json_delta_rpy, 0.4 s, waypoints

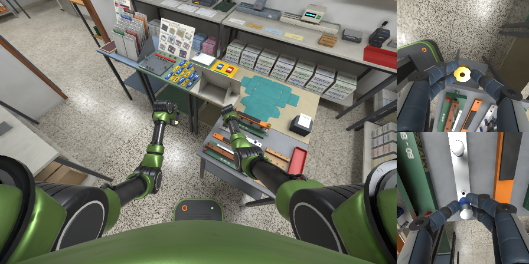R 682 -207 74, -1 0 -100, -86 51 1, 8, tips 0 -12 145, 12 13 146, -12 12 147. L 626 154 183, 0 0 -100, 93 -36 0, 18, tips 0 20 145, 12 -15 147, -12 -17 146. Base. Camera 102 1 961, 50 0 -87, 1 -100 0

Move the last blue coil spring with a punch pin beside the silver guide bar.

{"right": {"position": {"x": 0.0, "y": 0.2, "z": -16.3}, "grip": 0.00, "thumb": {"thumb_x": 0.0, "thumb_y": 6.6, "thumb_z": -2.9}, "index": {"index_x": 0.0, "index_y": -5.8, "index_z": -2.3}, "middle": {"middle_x": 0.0, "middle_y": -6.5, "middle_z": -2.3}}, "left": {"position": {"x": 0.5, "y": -0.1, "z": 0.0}, "grip": 0.02, "thumb": {"thumb_x": 0.0, "thumb_y": -10.2, "thumb_z": -3.2}, "index": {"index_x": 0.0, "index_y": 7.5, "index_z": -2.4}, "middle": {"middle_x": 0.0, "middle_y": 9.2, "middle_z": -2.9}}}
